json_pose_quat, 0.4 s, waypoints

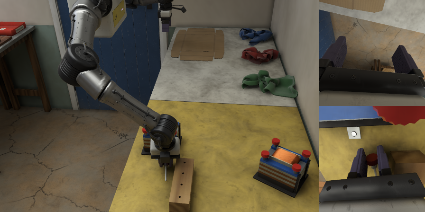R 367 -606 29, -3 24 -97, 99 10 0, 23. L 263 365 179, 0 0 -100, 0 -100 0, 94. Base. Camera 488 -1437 793, -13 83 -54, 99 13 -4
{"right": {"position": [0.367, -0.606, 0.029], "rotation": [0.092, -0.665, -0.737, -0.082], "gripper": 0.023}, "left": {"position": [0.263, 0.365, 0.179], "rotation": [0.000, 1.000, 0.000, -0.001], "gripper": 0.094}, "base": [0.000, 0.000, 0.000]}

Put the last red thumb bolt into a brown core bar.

{"right": {"position": [0.380, -0.600, 0.079], "gripper": 0.000}, "left": {"position": [0.262, 0.364, 0.179]}}
